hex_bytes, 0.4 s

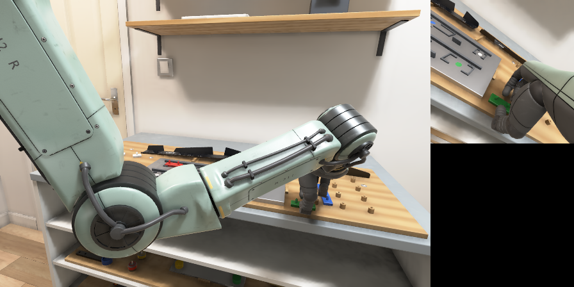R 220 293 523, -1 99 13, 31 -12 94, 12, tips 22 34 129, 23 78 130, 8 53 90, -13 48 80. Base. Camera 312, 1 27 96, 100 -3 0

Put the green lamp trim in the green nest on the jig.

801801830800800800E4D80080F8028007ED800800800800800800800800800800
